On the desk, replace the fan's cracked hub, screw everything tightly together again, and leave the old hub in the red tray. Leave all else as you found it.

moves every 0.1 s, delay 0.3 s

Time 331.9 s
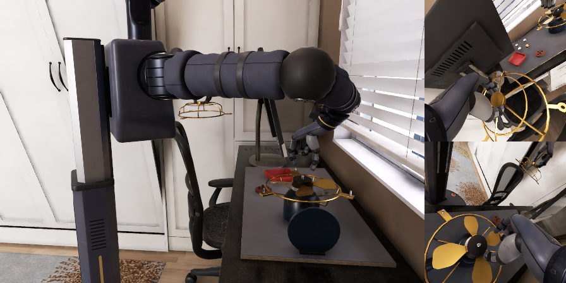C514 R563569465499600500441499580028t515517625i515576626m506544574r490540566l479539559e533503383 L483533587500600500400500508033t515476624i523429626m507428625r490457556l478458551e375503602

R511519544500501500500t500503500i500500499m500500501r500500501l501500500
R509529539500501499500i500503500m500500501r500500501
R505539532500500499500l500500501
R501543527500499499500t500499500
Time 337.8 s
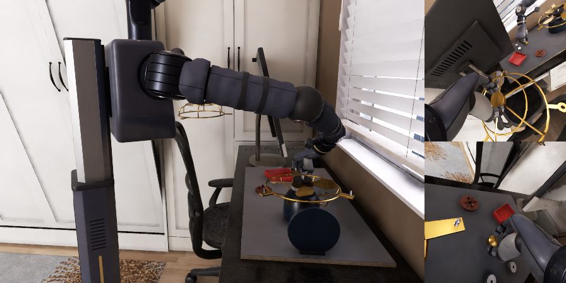C514 R576600509500600500443500582011t515528624i515565625m507545563r490541557l478542551e545521429 L483533587500600500400500508033t515476624i523429626m507428625r490457556l478458551e375503602

R483497504
R483494503500494501500
R481489501500492501500
R478482498500487501500
R475475494500482501500
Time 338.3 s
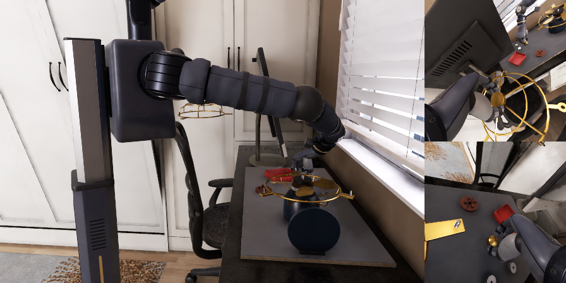C514 R576600508500600500442500581011t515528624i515565625m507545563r490542556l478542551e545521429 L483533587500600500400500508033t515476624i523429626m507428625r490457556l478458551e375503602

R472468491501477501500
R471464489501473501500
R471462487500472501500e501487522
R471461487500472500500e502484522
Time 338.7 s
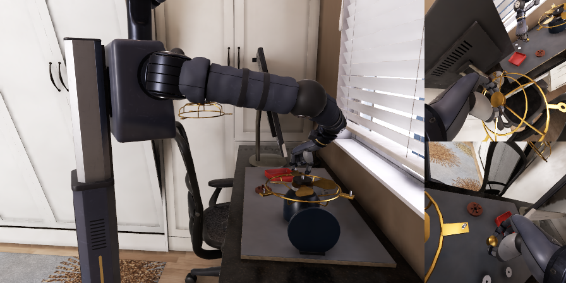C514 R574592505500600500430500571011t515528624i515565625m507545563r490542556l478542551e545518427 L483533587500600500400500508033t515476624i523429626m507428625r490457556l478458551e375503602

R472462485500471500500
R474467481499471501500
R478475473499471501500
R482484466499470501500
